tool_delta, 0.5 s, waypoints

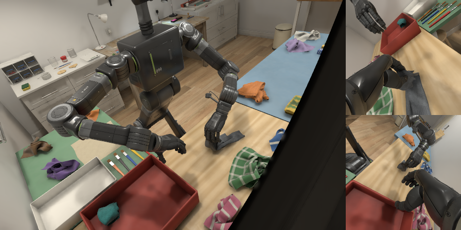R -119 639 513, 1 100 -1, 73 0 68, 60, tips 15 9 124, 21 84 125, 4 84 125, -13 85 122, -28 87 109. L 65 741 673, -7 100 -7, 70 10 71, 2, tips 17 -42 122, 20 -61 126, 4 -57 125, -13 -52 122, -27 -54 109. Base. Camera 1619, -11 64 76, 99 17 0

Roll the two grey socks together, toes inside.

R500500500500500500501t500500500i500501500m500500500r500500500l500500500 L497534507537501503498t501487495i500514495m501504498r500500500l500500500 B500500500
